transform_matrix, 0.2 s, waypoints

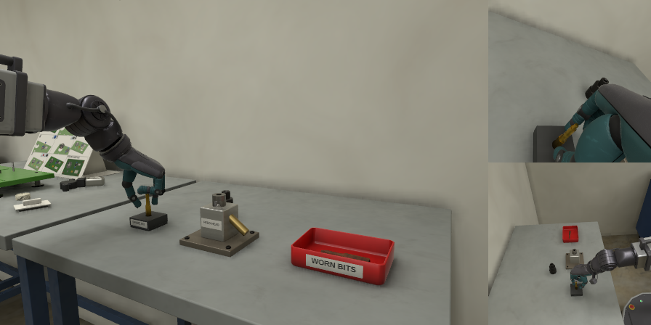R 659 4 61, 9 16 -98, 86 -52 0, 7, tips 15 29 122, 16 67 123, 6 36 87, -9 31 79, -19 33 70. Base. Camera 133 -586 264, 84 52 -16, 52 -85 -2
matrix: 0.508 0.857 0.094 0.659 0.841 -0.516 0.160 0.004 0.185 -0.003 -0.983 0.061; gripper: 0.007; thumb: 0.015 0.029 0.122; index: 0.016 0.067 0.123; middle: 0.006 0.036 0.087; ring: -0.009 0.031 0.079; little: -0.019 0.033 0.070
base: 0.000 0.000 0.000

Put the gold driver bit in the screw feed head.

matrix: 0.508 0.856 0.094 0.658 0.841 -0.517 0.160 0.005 0.185 -0.002 -0.983 0.049; gripper: 0.003; thumb: 0.015 0.033 0.122; index: 0.016 0.065 0.123; ring: -0.009 0.031 0.078; little: -0.018 0.032 0.070
